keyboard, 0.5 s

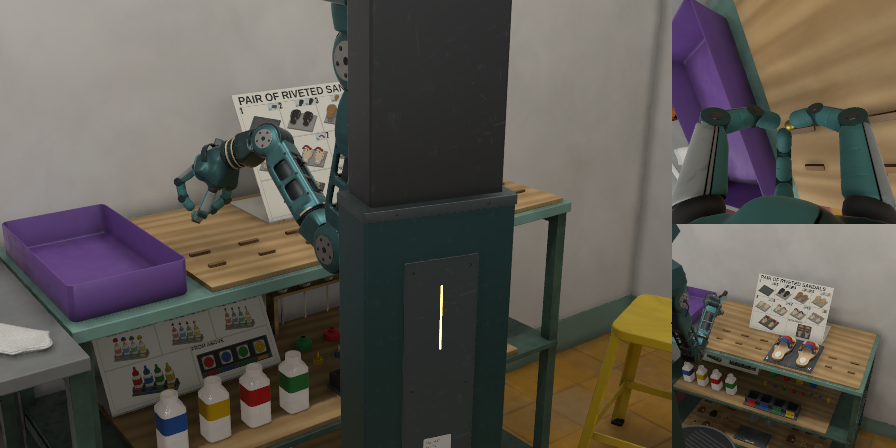R -294 550 1692, -49 85 18, 81 52 -29, 13, tips 0 -14 136, 14 8 138, -13 7 137. Base. Camera 636, 0 32 95, 100 1 0

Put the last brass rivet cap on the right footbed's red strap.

> d40 f15 w32 i16 q6 l15 x13 index -2 -1 -2 middle 1 0 0
